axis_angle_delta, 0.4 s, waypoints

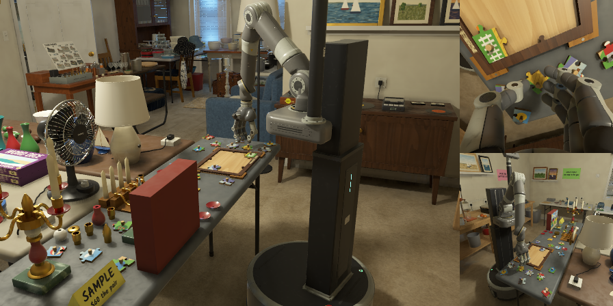R 496 -155 70, 3 0 -100, 99 -13 3, 24, tips 0 -24 176, 30 22 178, 0 23 179, -30 22 178. Base. Camera -743 1473 722, 60 -72 -34, -77 -63 -2

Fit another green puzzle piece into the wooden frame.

position: 10.8 -9.0 -0.8; rotation: -0.02 0.06 1.00 24.3; thumb: 0.0 0.0 0.0; index: 0.0 0.0 0.0; middle: 0.0 0.0 0.0; ring: 0.0 -0.1 0.0
